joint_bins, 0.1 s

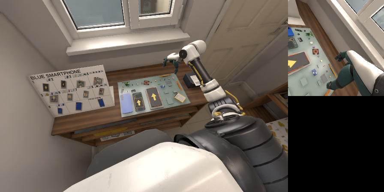R joints 16 46 102 55 -76 -9, 496 -417 193, 0 -1 -100, 95 32 0, 84, tips 15 -3 124, 24 96 126, 6 97 125, -10 40 66, -21 39 59. Torso joints 380. Base. Camera 64 -33 708, 49 -21 -85, -39 -92 0

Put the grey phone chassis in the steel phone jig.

127 125 134 132 124 121 222 128 128 128 128 128 128 128 128 128 128 128 128 128 128 128 128 128 128 128
